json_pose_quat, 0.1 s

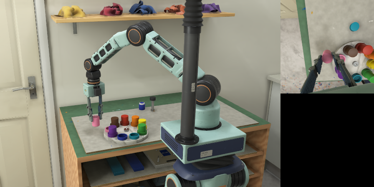R 508 356 965, 0 0 -100, 22 -97 0, 39. Base. Camera -1021 667 1607, 89 -33 -32, -35 -94 0
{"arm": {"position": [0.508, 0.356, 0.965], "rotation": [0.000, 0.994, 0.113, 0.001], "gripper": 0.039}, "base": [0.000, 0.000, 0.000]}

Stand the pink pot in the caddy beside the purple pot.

{"arm": {"position": [0.485, 0.313, 0.971], "rotation": [0.003, 0.995, 0.095, 0.000], "gripper": 0.026}}
